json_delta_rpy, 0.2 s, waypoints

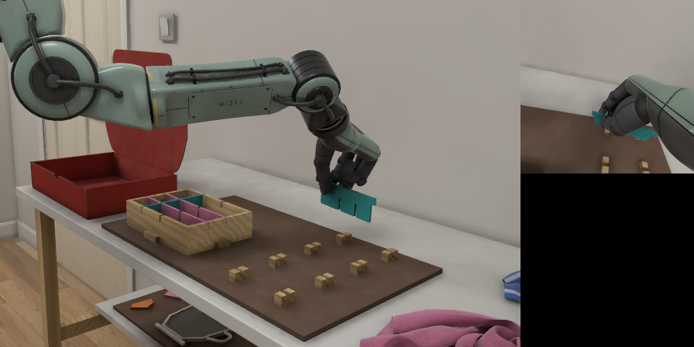R 561 -321 119, 26 31 -91, 84 -54 6, 0, tips 19 47 148, 31 64 150, 9 65 149, -14 50 70. Camera -360 -644 375, 87 44 -24, 46 -89 3

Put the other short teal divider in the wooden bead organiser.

{"arm": {"position": {"x": -8.4, "y": 31.0, "z": -1.1}, "rotation": {"roll": 0.0, "pitch": 0.0, "yaw": -10.5}, "thumb": {"thumb_x": 1.9, "thumb_y": 17.2, "thumb_z": -6.1}, "index": {"index_x": -2.0, "index_y": -8.5, "index_z": -3.2}, "middle": {"middle_x": -1.6, "middle_y": -7.5, "middle_z": -4.1}, "ring": {"ring_x": 0.0, "ring_y": 0.6, "ring_z": -1.6}}}
